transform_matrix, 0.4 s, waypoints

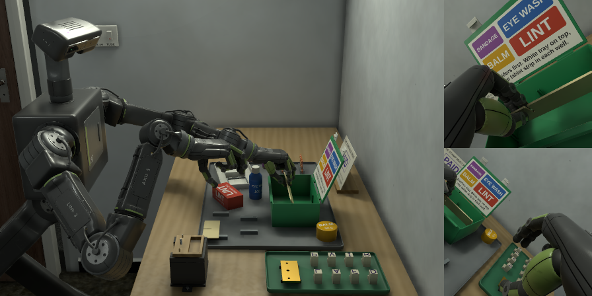R 481 -182 233, 39 13 -91, 86 30 41, 58, tips 15 10 124, 23 83 125, 6 84 125, -10 40 66, -22 39 59. L 657 101 87, 43 1 -90, -90 -10 -43, 0, tips 15 -40 124, 24 -52 126, 6 -54 125, -10 -43 56, -22 -41 51. Base. Camera 517 -1423 778, -4 93 -35, 100 3 -2
right matrix: -0.323 0.864 0.385 0.481 0.946 0.295 0.131 -0.182 -0.001 0.407 -0.913 0.233; gripper: 0.058; thumb: 0.015 0.010 0.124; index: 0.023 0.083 0.125; middle: 0.006 0.084 0.125; ring: -0.010 0.040 0.066; little: -0.022 0.039 0.059
left matrix: 0.092 -0.898 0.429 0.657 -0.995 -0.098 0.008 0.101 0.035 -0.428 -0.903 0.087; gripper: 0.000; thumb: 0.015 -0.040 0.124; index: 0.024 -0.052 0.126; middle: 0.006 -0.054 0.125; ring: -0.010 -0.043 0.056; little: -0.022 -0.041 0.051
base: 0.000 0.000 0.000

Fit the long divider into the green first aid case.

right thumb: 0.015 0.011 0.124; middle: 0.006 0.083 0.125; little: -0.021 0.039 0.059
left matrix: 0.097 -0.963 0.251 0.666 -0.995 -0.098 0.010 0.101 0.015 -0.251 -0.968 0.086; thumb: 0.018 -0.056 0.119; index: 0.022 -0.044 0.123; middle: 0.005 -0.049 0.122; ring: -0.011 -0.042 0.056; little: -0.021 -0.041 0.052
